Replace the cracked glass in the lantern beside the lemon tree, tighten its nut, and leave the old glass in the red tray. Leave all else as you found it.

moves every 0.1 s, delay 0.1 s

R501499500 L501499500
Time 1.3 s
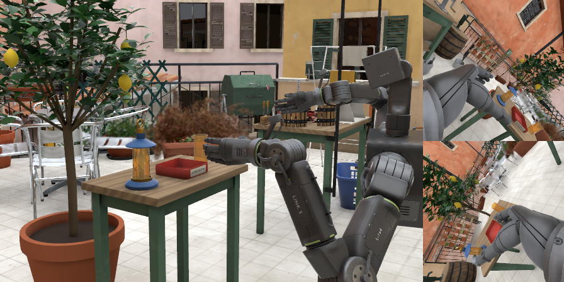C510 R562537672403503475478537590081t513490603i518589604m503590605r489590602l476588586e670542702 L510551544483504599599497517081t513510603i518411604m503411605r489410602l476412586e572615484

R501498500 L501498500
R501495500e500495500 L501495500e500495500
R501490500e500490500 L501490500e500490500
R501484500e500484500 L501484500e501485501
R501479500e500479500 L501479500e500479501
R501473500e500474500 L501473500e499474500
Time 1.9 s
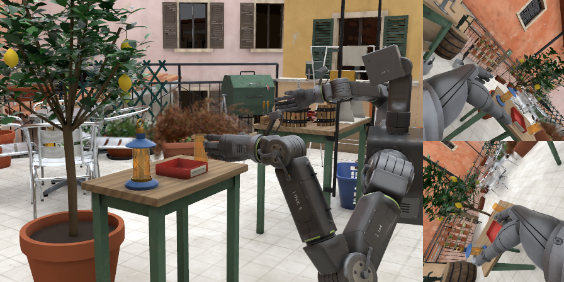C510 R562533673403503475478537590081t513490603i518589604m503590605r489590602l476588586e670537702 L510547544483504599599496517081t513510603i518411604m503411605r489410602l476412586e572610484

R501468500e500471499 L501468499e498470498
R501468499e500471499 L501468499e498469498
R501470499e501472499 L501469499e498470498
R501474500e500474500 L501473500e500474500
R501473500e501473500 L501473500e500473500
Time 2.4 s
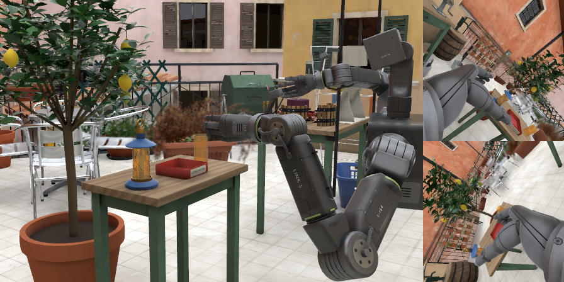C510 R562520672403503475478537590081t513490603i518589604m503590605r489590602l476588586e670525701 L510534544483504599599496517081t513510603i518411604m503411605r489410602l476412586e571597484

R502474500e500474500 L501474500e501475501
R502473500e500473500 L501473500e500474500
R501473500e500473500 L501473500e500473500
R501473500e500474500 L501473500e500474500
R501473500e500474500 L501473500e500474500
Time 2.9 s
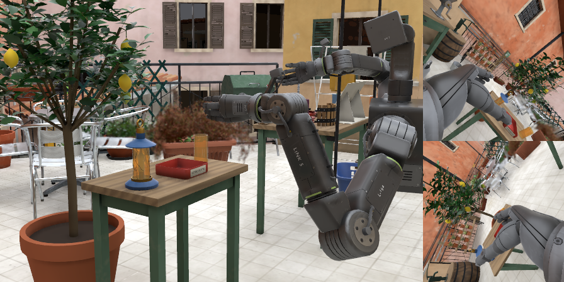C510 R562509673403503475478537590081t513490603i518589604m503590605r489590602l476588586e670514701 L510523544483504599599496517081t513510603i518411604m503411605r489410602l476412586e571586484

R501474500e500474500 L501474500e500475500
R501475500e500475500 L501475500e500475501
R501474499e500474500 L501474500e500475500
R501475499e500475500 L501474500e500475500
R502474500e500475500 L502474499e500475500
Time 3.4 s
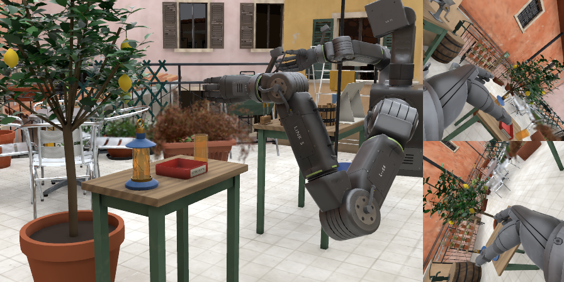C510 R562499673403503475478537590081t513490603i518589604m503590605r489590602l476588586e670505701 L510513544483504599599496517081t513510603i518411604m503411605r489410602l476412586e571577484

R502474500e500475500 L502474499e500475500
R502474500e500475500 L501474500e500475500
R501475500e499475500 L501475500e500475500
R501475500e499475500 L501475500e500475500
R501475500e499475500 L501475500e500476500
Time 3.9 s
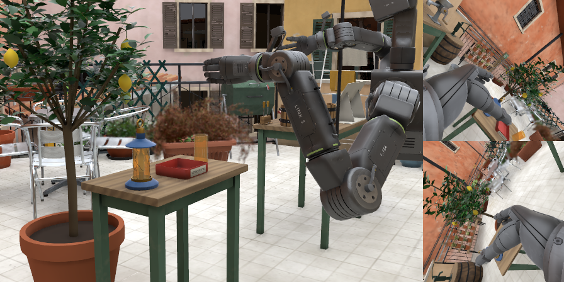C510 R562488672403503475478537590081t513490603i518589604m503590605r489590602l476588586e670494701 L510502544483504599599496517081t513510603i518411604m503411605r489410602l476412586e571566484

R501475500e500475500 L501475500e500476500
R501476500e500475500 L501475500e500476500
R501477500e499476501 L501476500e501477501
R502479499e499478502 L501479500e503480502
R502484499e499483502 L502484500e503485502
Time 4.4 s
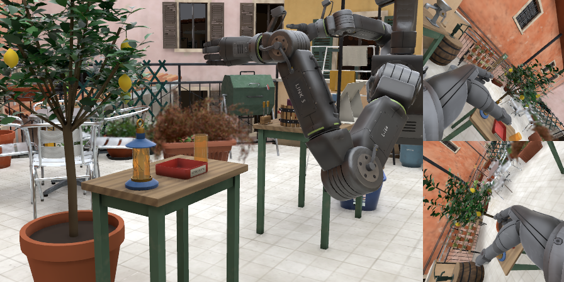C510 R562478673403503475478537590081t513490603i518589604m503590605r489590602l476588586e670483701 L509492544483504599599496517081t513510603i518411604m503411605r489410602l476412586e571556484

R501490500e499489501 Le503491502
hold
R501498500 L501498500
hold
hold
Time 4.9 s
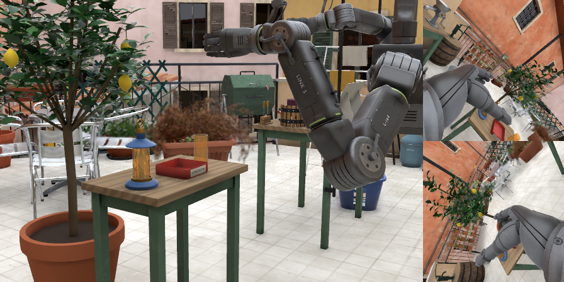C510 R562474672403503475478537590081t513490603i518589604m503590605r489590602l476588586e670479702 L510488544483504599599496517081t513510603i518411604m503411605r489410602l476412586e572552484

hold
hold
B506503495
B515507487
B527513477
B537517469
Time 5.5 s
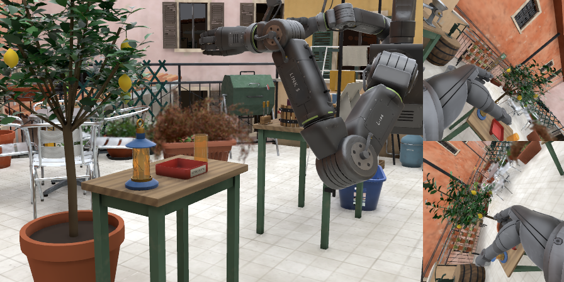C510 R562473674403503477480537591081t513490603i518589604m503590605r489590602l476588586e669479701 L506487547486504599599497514081t513510603i518411604m503411605r489410602l476412586e567552485

L494502499 B546521462
B552523456
B556525452
B559526450
B559527450
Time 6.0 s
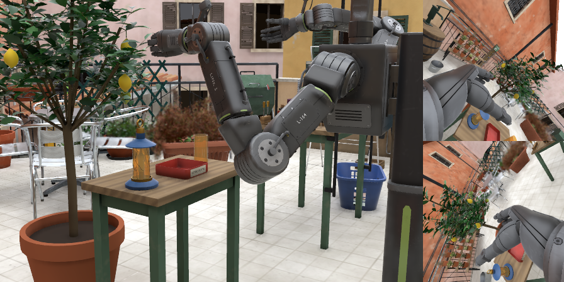C510 R545473686400503495496537593081t513490603i518589604m503590605r489590602l476588586e656479693 L467488571504504600600496497081t513510603i518411604m503411605r489410602l476412586e517552500

B557526452
B553523456
B547521461
B539518467
B529513475
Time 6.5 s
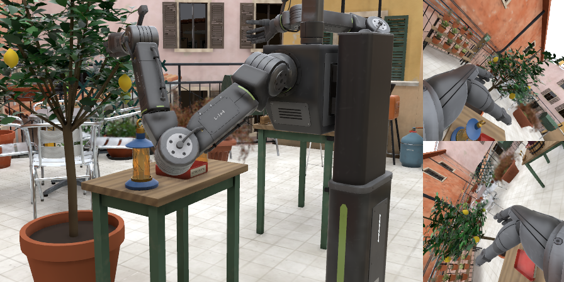C510 R533474698401503510510537592081t513490603i518589604m503590605r489590602l476588586e646479689 L439488595518504598598496482081t513510603i518411604m503411605r489410602l476412586e481552516

B518508484
hold
hold
hold
hold
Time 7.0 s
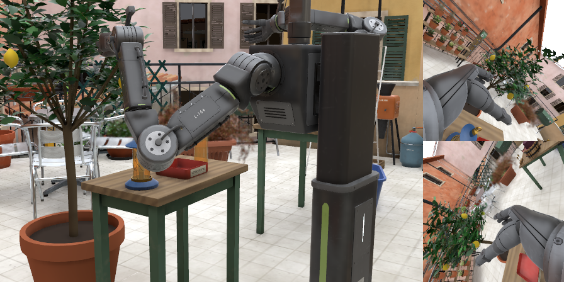C510 R532473701401503514514537592081t513490603i518589604m503590605r489590602l476588586e643479688 L434488602522504597597497478081t513510603i518411604m503411605r489410602l476412586e469552524

hold
hold
hold
hold
hold
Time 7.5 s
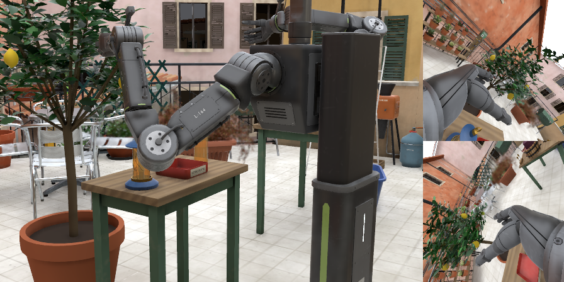C510 R532474701401503514514537592081t513490603i518589604m503590605r489590602l476588586e642479688 L434488603522504597598496478081t513510603i518411604m503411605r489410602l476412586e469552524

hold
hold
hold
Lr500501500
Li501500500m501500500r500517501l501507503
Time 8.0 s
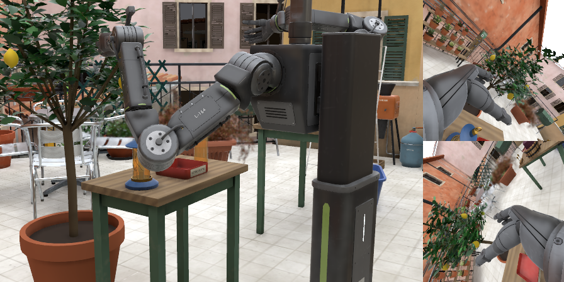C510 R532474701401503514514537592081t513490603i518589604m503590605r489590602l476588586e642479688 L434488603522504597598496478081t513510603i518411604m503411605r489410602l476412586e469552524

Li502500500r501544490l503531505
Lm502500500r502553464l506551488
Lr502536457l505545464
Ll505521461
hold
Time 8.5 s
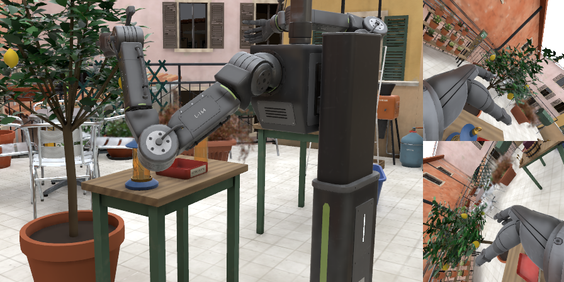C510 R532474701401503514514537592081t513490603i518589604m503590605r489590602l476588586e642479688 L434488603522504597598496478081t513510603i520411604m505411605r491467565l483468565e469552524

Lr500500497l500499493
Lr500499496l500500498
R501502500497499501500
R499507502489498505500e501507503
R497515504477497510500e502514506
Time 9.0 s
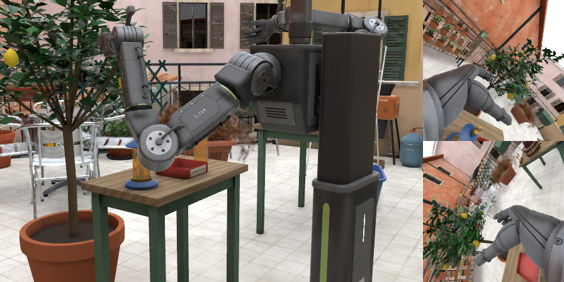C510 R531474702401502513512541590081t513490603i518589604m503590605r489590602l476588586e643480688 L434488602522504597598496478081t513511603i520411604m506411605r492466556l482467550e469552524

R494523506462495516500e503523509
R491529505447493522500e503534513
R486533503432492528500e500544517
R480534500417491532500e496553520
R474533496403491535500e489558522
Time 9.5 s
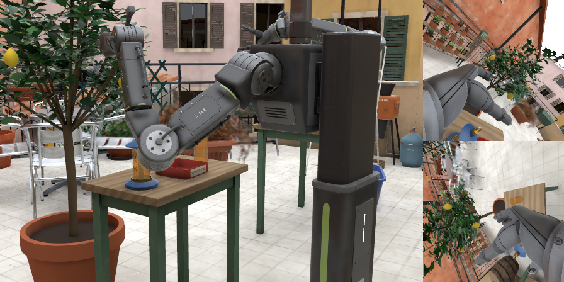C510 R526486703403477512482593531081t513490603i518589604m503590605r489590602l476588586e643495694 L434488603522504597598496478081t513511603i520411604m506411605r492466556l482467550e469552524

R468529495391491536500e481564523
R462525495380491534500e470566523
R455525497372491530500e459567522
R446530499368489524500e449566520
R437540497366488517500e439560517
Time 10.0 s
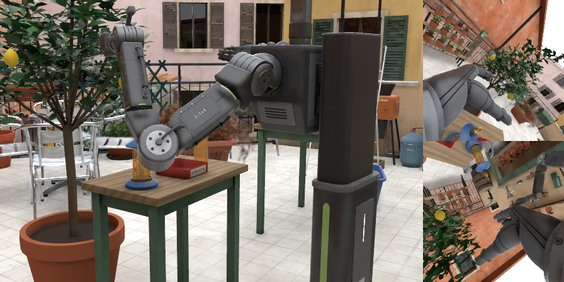C510 R510498704412486546454498411081t513490603i518589604m503590605r489590602l476588586e630522703 L434488603522504597598496478081t513511603i520411604m506411605r492466556l482467550e469552524

R429554493368489509500e431553513
R424569481374491500500e426544509
R424583468383495492500e424534504
R430595455395499484500e423524499
R441600444409504478500e428515496
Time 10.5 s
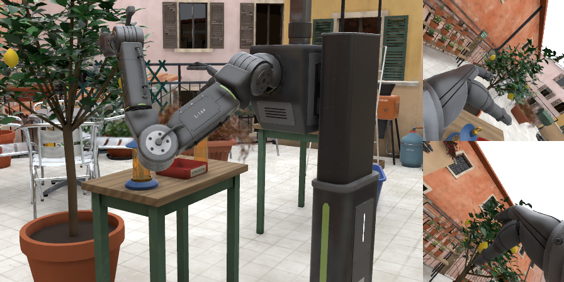C510 R481525696409541507460409511081t513490603i518589604m503590605r489590602l476588586e606539707 L434488603522504597598496478081t513511603i520411604m506411605r492466556l482467550e469552524

R456600439425508473500e433509493
R472593441441511471500e439502492
R486582447455513472500e448498491
R497567457468513475500e457495492
R503551468479511480500e467495493
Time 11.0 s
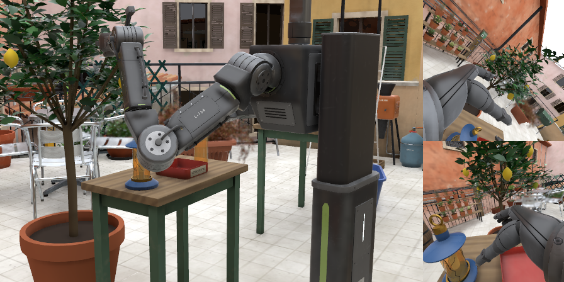C510 R465566671426558466446479582081t513490603i518589604m503590605r489590602l476588586e578544704 L434488602522504597598496478081t513511603i520411604m506411605r492466556l482467550e469552524

R505534480488508486500e478496495
R504518490494504492500
hold
hold
hold
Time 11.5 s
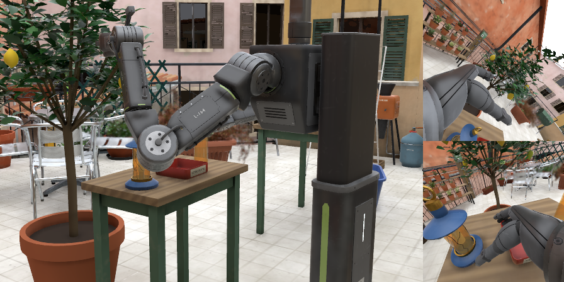C510 R467578664433564463452500588081t513490603i518589604m503590605r489590602l476588586e569543701 L434488602522504597598496478081t513511603i520411604m506411605r492466556l482467550e469552524

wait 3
R502498500
hold
hold
R502499500
hold
hold
R500497500t500503501i500497501m500497500r500497500l500498501 L502502503499502503500t500497501i500506501m500503500
R499496500t500506502m500498500r500496500 L502505507498505505500t500491501i500512501m500509500
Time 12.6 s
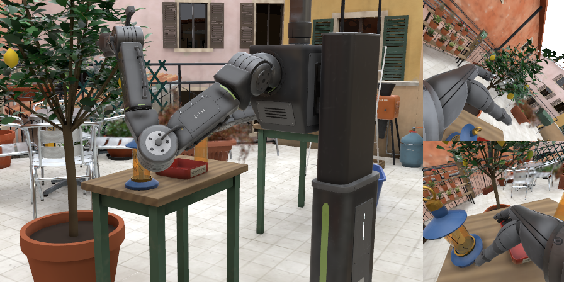C510 R467578664433564463452500588081t513490603i518589604m503590605r489590602l476588586e569542702 L434488602522504597597496478081t513511603i520411604m506411605r492466556l482467550e469552524

R499496500t500520504i500490503m500494501l500498501 L502509512495508509500t500488501i500514501m500512500
Rt500504501i500497501m500498500 L502513516494511512500t500489500i500512500m500512500
Rt500496499i500501500 L503515519493513515500t500490500i500504500m500511500
L503516521492514516500t500495500i500503500m500505500
R501499500 L503517522492514517500t500495500i500502500
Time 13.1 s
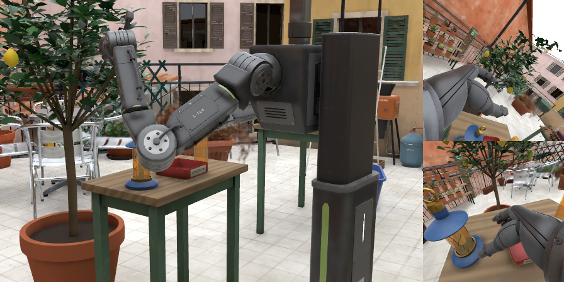C510 R466577664433564463452500588073t513498606i518583606m503585605r490586602l476585587e569542702 L434493607533513594594507466057t513496604i520428606m505426605r492466556l482467550e468552525

L503517522492514517500t500485499i500508499m500505499r500500498l500500498
L504518522492515517500t500496500i500501500m500502500r500500499l500500499
L504517522491515516500t500502500
L504517522491514516500r500500501l500500501
L504517522492514517500m500499500
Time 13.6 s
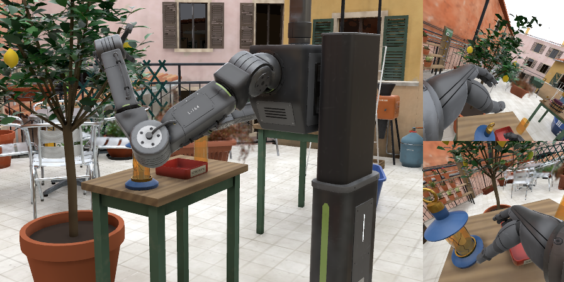C510 R466577664433564463452500588080t512493604i518585606m503586605r490586602l476585587e569542702 L436502618547536580578525443046t513489605i520430606m505430605r492466555l482467549e463549531

L504517522492514517500t500502500
L504517523492515517500e487488516
L504517523491515517500e487484513
L504517523491514517500e487481511
L505517522492514516500e487479510
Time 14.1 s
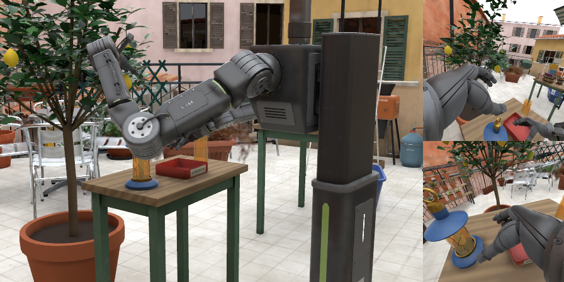C510 R466577664433564463452500588080t512493604i518585606m503586605r490586602l476585587e569542702 L437510626551556565559533426050t513492605i520430606m505429605r492466556l482467550e459545536

L505517522492514516500e487478510
L505517522492514516500e487479514
L504517522492514517500e488480517
L505517523492514517500e489480517
L505517522492514517500e489478519
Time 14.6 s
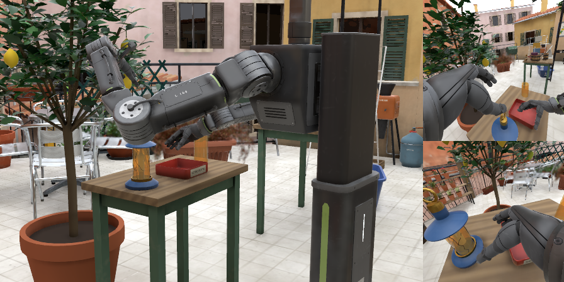C510 R466577664433564463452500588080t512493604i518585606m503586605r490586602l476585587e569542702 L438519636547577544530533411050t513492605i520430606m505429605r492466556l482467550e453535543

L505517522492514517500e490478520
L505518521492515517500e491478521
L505519520492515517500e492478520
L505520518492514517500e493478519
L505521515492514517500e494478518
